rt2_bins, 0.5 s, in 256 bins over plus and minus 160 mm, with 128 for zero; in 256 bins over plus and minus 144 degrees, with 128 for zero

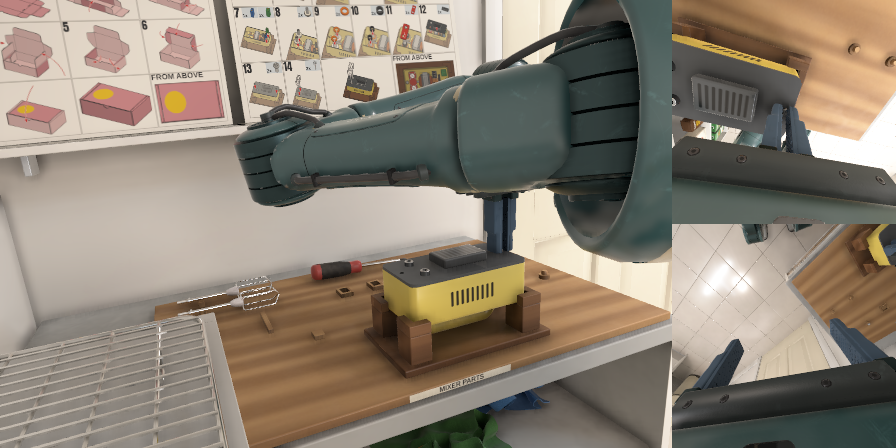R 416 -27 1236, 0 0 -100, 0 100 0, 110. L 360 243 1013, 0 1 -100, 53 -85 -1, 7. Base. Camera -270 352 1213, 95 18 -25, 16 -98 -9

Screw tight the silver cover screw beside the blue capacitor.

0 128 128 128 128 128 128 0 128 129 128 128 128 71 255 128 128 128
